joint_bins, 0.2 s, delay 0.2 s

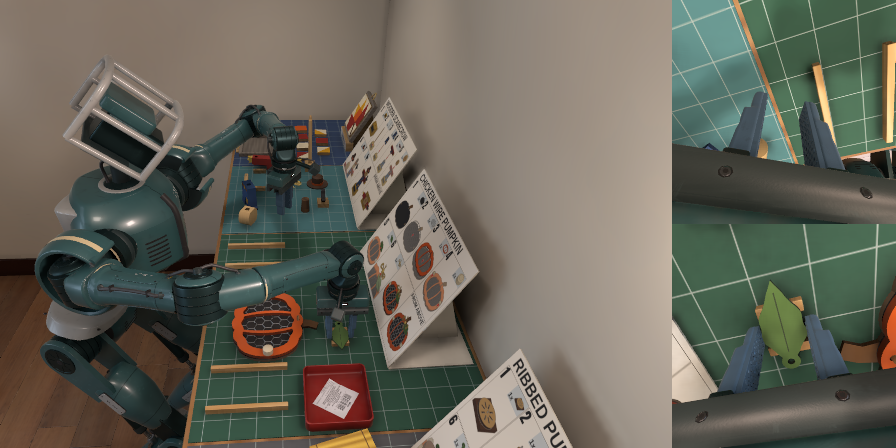R joints 105 15 -108 65 -71 83 -60, 564 -88 22, -1 1 -100, -96 -28 0, 39. L joints 117 67 -93 125 -68 102 -133, 334 263 108, -1 0 -100, -23 -97 0, 31. Torso joints 254. Base. Camera 683 -907 863, -14 82 -55, 98 19 4

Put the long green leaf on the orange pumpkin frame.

136 133 130 138 131 133 138 67 128 128 128 128 128 128 128 71 128 128 128 128
